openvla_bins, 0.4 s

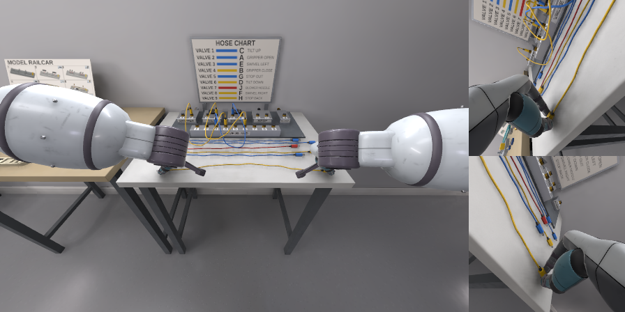R 343 45 571, 57 59 57, 0 -70 72, 0, tips 20 45 154, 24 72 156, 9 55 82. L -260 45 571, -57 61 55, 2 68 -73, 0, tips 20 -47 153, 24 -74 155, 9 -55 83. Base. Head 0 40. Camera 1271, 0 -77 -64

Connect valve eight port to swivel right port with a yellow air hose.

104 146 106 127 127 125 0 128 128 128 128 128 128 128 128 128 106 146 106 128 132 131 0 128 128 128 128 128 128 128 128 128 128 128 128 128 128
